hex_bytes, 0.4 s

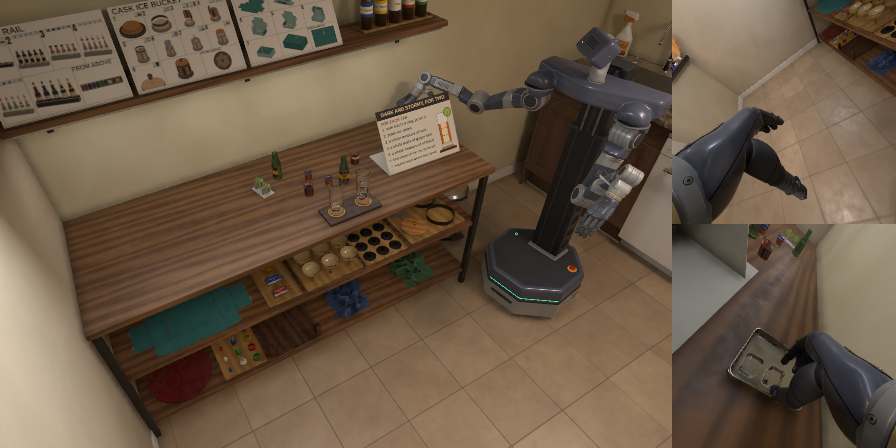R 331 1279 2258, -4 100 -2, -92 -4 -39, 22, tips 15 21 124, 16 73 125, 6 43 75, -10 40 66, -21 39 59. L 955 1265 1366, -3 100 3, 82 1 57, 96, tips 15 12 123, 21 -106 124, 4 -106 125, -13 -107 122, -28 -104 102. Base. Camera 1328, -2 67 74, 100 3 0

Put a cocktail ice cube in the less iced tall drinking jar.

8057FB885800800800C4C800800800800800800800800800800800800800800800800800800800800800000800800800800800800800800800800800800800800800800800800
